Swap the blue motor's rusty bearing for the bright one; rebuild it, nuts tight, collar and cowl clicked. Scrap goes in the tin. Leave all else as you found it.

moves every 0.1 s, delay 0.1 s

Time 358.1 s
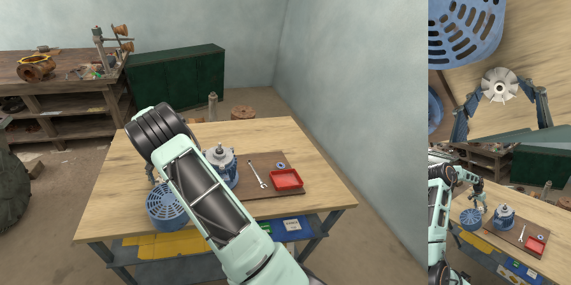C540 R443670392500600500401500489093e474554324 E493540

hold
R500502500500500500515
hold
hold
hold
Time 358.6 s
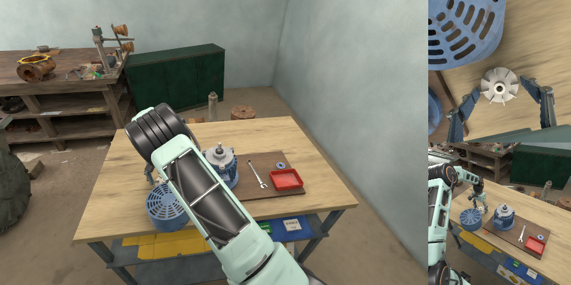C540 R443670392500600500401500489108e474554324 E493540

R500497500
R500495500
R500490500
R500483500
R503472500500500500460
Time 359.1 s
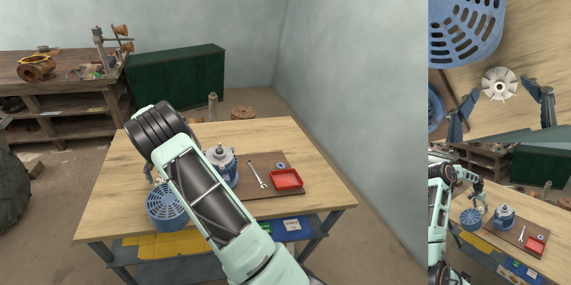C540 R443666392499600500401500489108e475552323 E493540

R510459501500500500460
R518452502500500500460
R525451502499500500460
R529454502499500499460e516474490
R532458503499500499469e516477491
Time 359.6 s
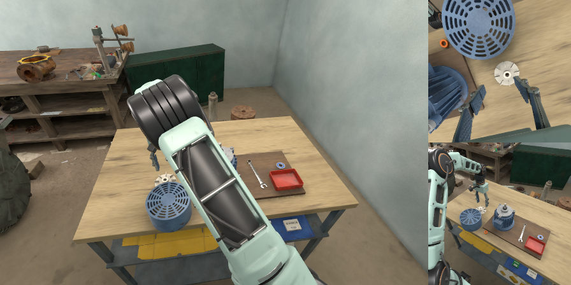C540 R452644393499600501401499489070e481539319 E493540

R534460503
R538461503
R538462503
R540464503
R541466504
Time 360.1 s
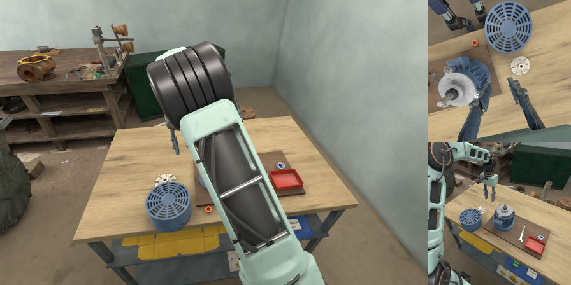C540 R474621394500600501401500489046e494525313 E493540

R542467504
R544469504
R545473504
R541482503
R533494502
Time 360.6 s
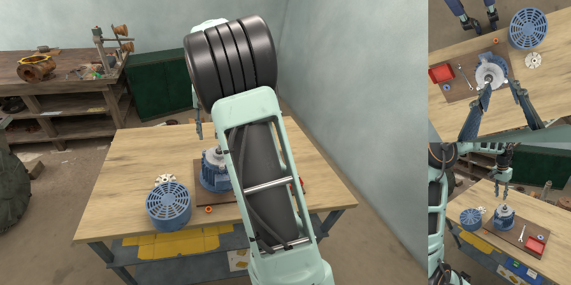C540 R497606396500600500401500489046e505518311 E493540

R521505502
R509513501
R502512500
R500506500500500500500
hold
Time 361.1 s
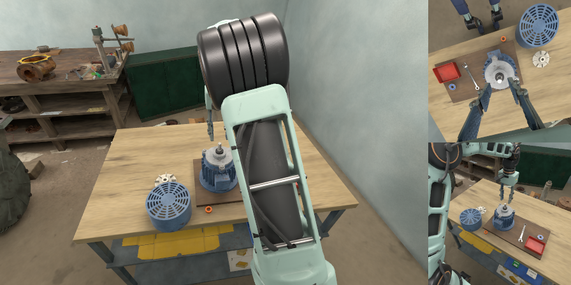C540 R503610397500600500401500489046e507519312 E493540

hold
hold
hold
R500511500
R500522500e494505505
R500531500
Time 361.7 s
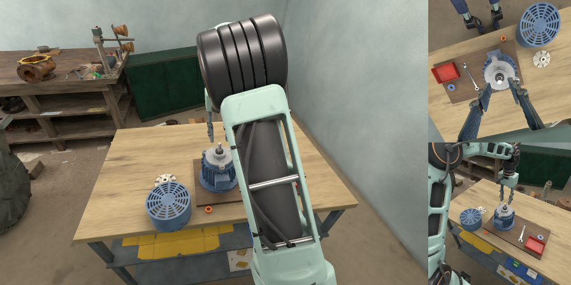C540 R503615397500600500401500489046e506520313 E493540

R500533500
R500526500
R500516499
R500506499
R500502500
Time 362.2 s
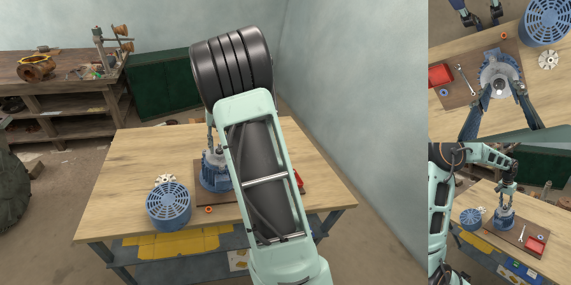C540 R503626397500600500401500489046e504522316 E493540

hold
R500500500500500500460
R500500500500500500460
R500500500500500500460
R500500500500500500465
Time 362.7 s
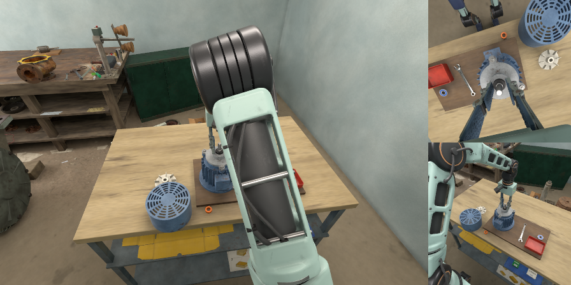C540 R503626397500600500401500489031e504522316 E493540

hold
hold
hold
hold
R500491500
R500481500
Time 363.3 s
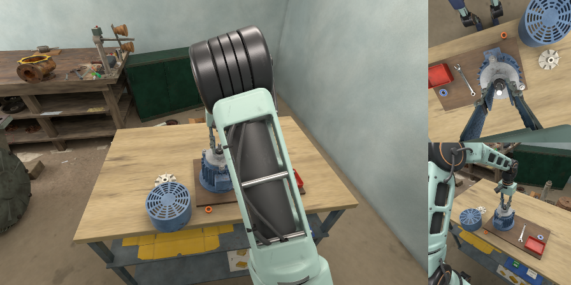C540 R503626397500600500401500489031e505522316 E493540

R499470500
R501467499
R507475494
R515489486
R524505478
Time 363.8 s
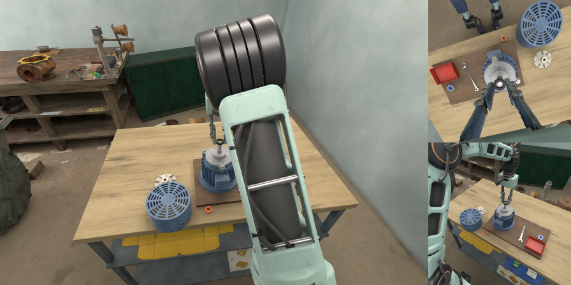C540 R505612395500600500401500489031e508517310 E493540

R530517472
R532526471
R530529472
R529532472
R527533474
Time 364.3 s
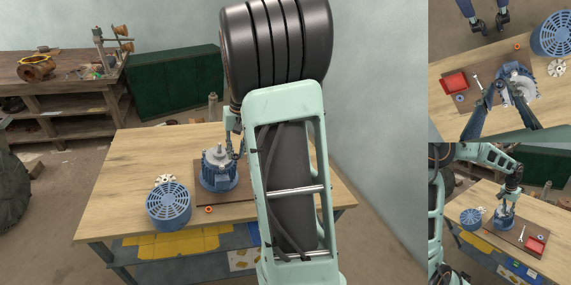C540 R521624381499600500401500489031e514512304 E493540

R526537475
R525538477e503504508
R523540479
R520541481
R518544483
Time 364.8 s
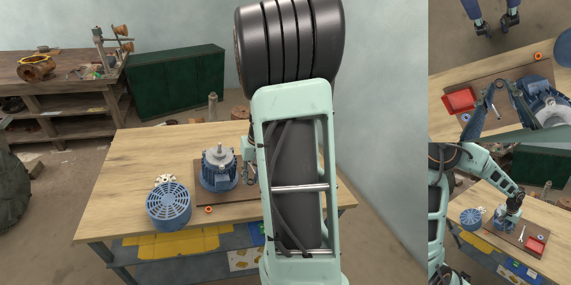C540 R534645369500600500401500489031e517514309 E493540

R515545486
R509541491500500500500
R504534495
R502524498
R501516499
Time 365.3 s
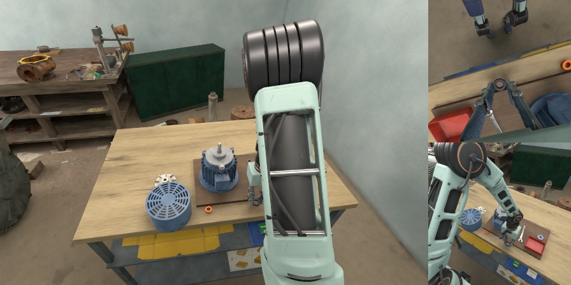C540 R540666363500600500401500489031e521523322 E493540

R500507500
hold
hold
R500500500500500500515
hold
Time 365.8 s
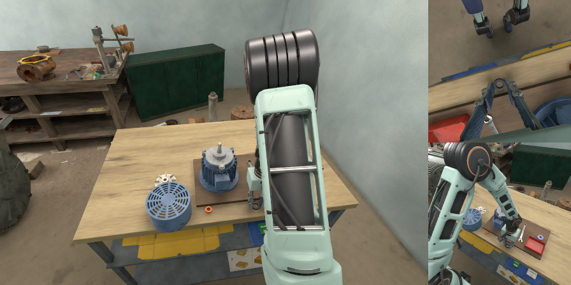C540 R540669363500600500401500489031e522524323 E493540

hold
hold
hold
hold
R500497500
R500491500
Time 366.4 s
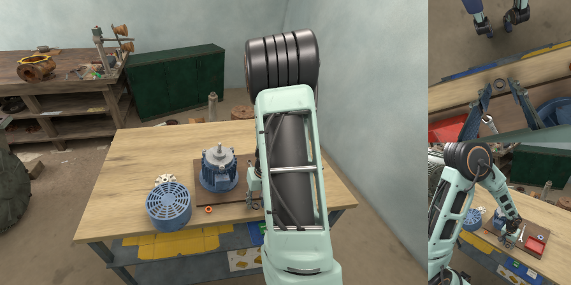C540 R540669363500600500401500489046e522524322 E493540

R498478501500511500478
R495463503500530500500
R489453506500543500500
R482451509500548499500
R477453513500550499500e470490473
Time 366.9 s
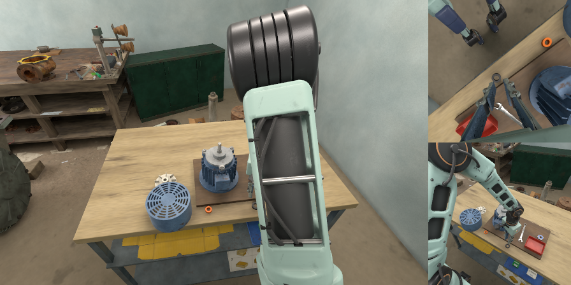C540 R535649366500600501410499544024e512515310 E493540

R473455515500550499500e471495477
R470458516500550500500
R467461517500550500500
R465465519500549500500
R462468520500549499500
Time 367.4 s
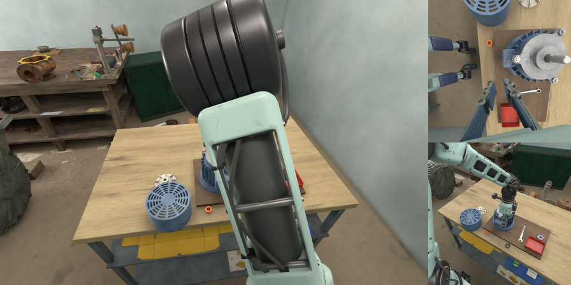C540 R519626374500600501482499598024e499514299 E493540

R464477519500544499500
R469489516500536500500
R479501511500525501500
R491510505500512500500e487510506
R498511501500504500500e492507504
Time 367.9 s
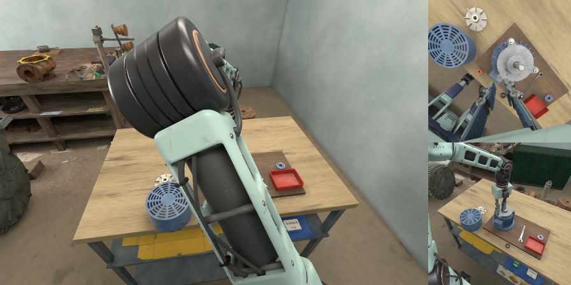C540 R505622381500600500537500593024e488520301 E493540

R500506500
R500502500
hold
hold
hold
R500509500
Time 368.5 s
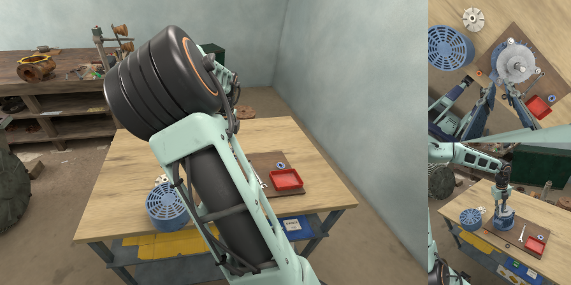C540 R505624381500600500538500593024e487521301 E493540

R500517501
R500518501
R500513500
R500507499
hold
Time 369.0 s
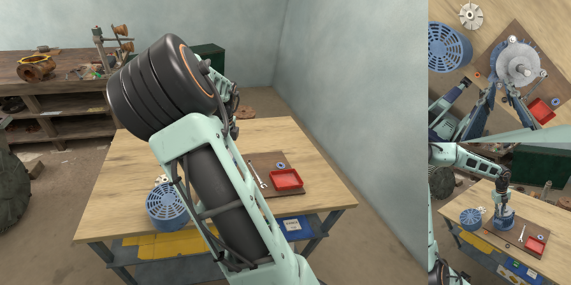C540 R505631381500600500538500593024e486523304 E493540

hold
R500500500500500500476
hold
hold
hold
hold
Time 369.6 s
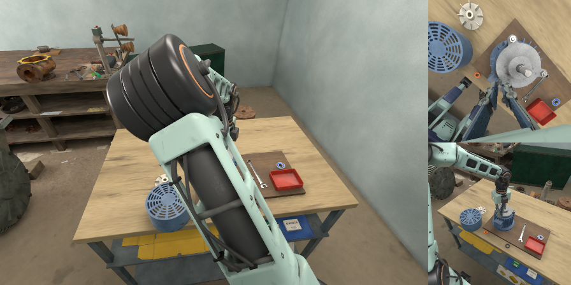C540 R505631381500600500538500593013e486523304 E493540

hold
hold
hold
R500500500500478500500
R500500500500456501500
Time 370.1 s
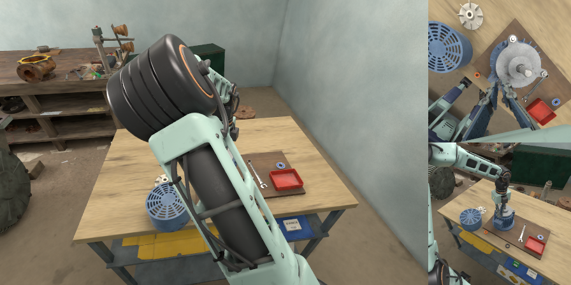C540 R505631381500600500526500597012e487523304 E493540

R500500500499448501500
R500500500499448501500e516492502
R500500501499448501500
R500500501499448501500
R500500501500448501500
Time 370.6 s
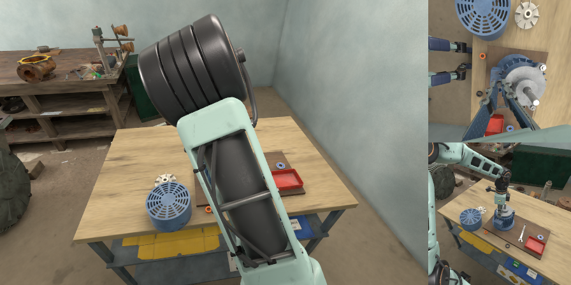C540 R505631381500600500435500576012e496518305 E493540

R500501501500448501500
R499501501500448501500
R499501501500448501500
R499501501499448501500e511498502
R499501501499448501500
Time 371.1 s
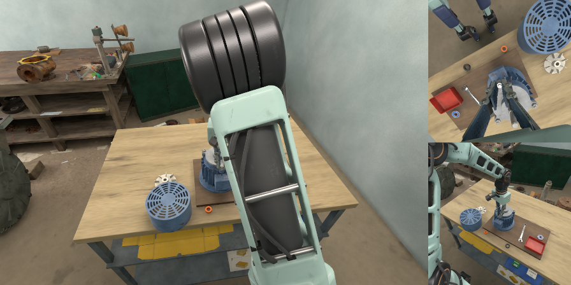C540 R505631381500600500401500489012e504515306 E493540

R498501501499448501500
R498501501500449501500
R498501501500448501500
R498501501500448501500
R498501501499448501500
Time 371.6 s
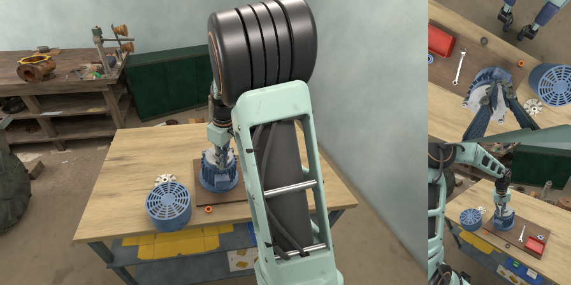C540 R505630381501600500454501411012e511514307 E493540

R497501501499448501500e509499503
R497501500499448501500
R497501500499448501500
R497501500499447502500
R497501500499448502500
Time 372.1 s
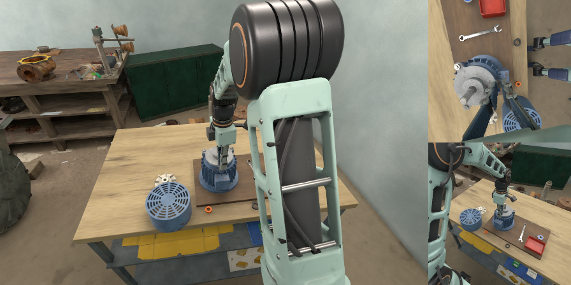C540 R506630381501600500548500412012e517514308 E493540

R497501500499448501500
R497501499499448501500e508500502
R497501499499448501500
R498501499499451501514
R498501499499470501510
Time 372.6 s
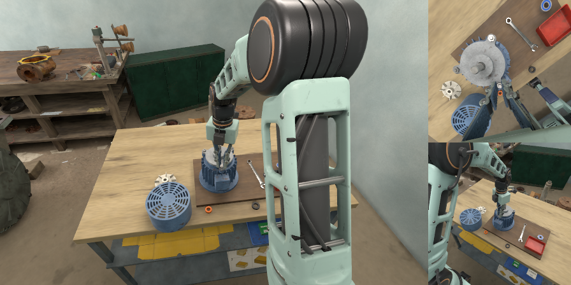C540 R505630381501600501599499489016e522513309 E493540

R499501499499489501500
hold
R500500500500504500500
R500500500500523500500
R500500500500543500500
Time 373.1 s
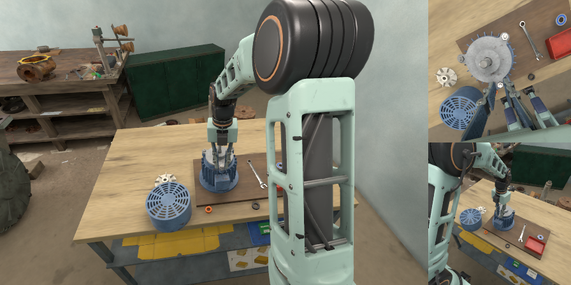C540 R505631381500600500599500485022e523514309 E493540

R500500500500553500500
R500500500501554499500
R500500500501553499500e485500497
R500500500500553499500
R500500500500554500500
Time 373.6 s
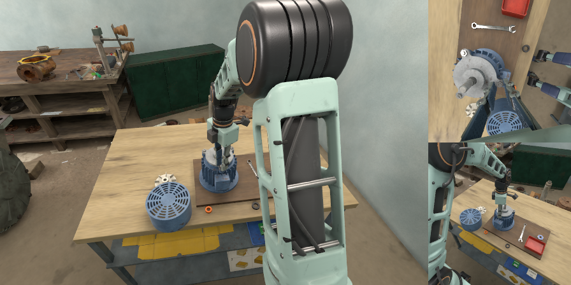C540 R505631381500600500542500409022e516514308 E493540

R500500500500554500500
R500500500500553499500
R500500500500554499500
R500500500501554499500
R500500500501553499500
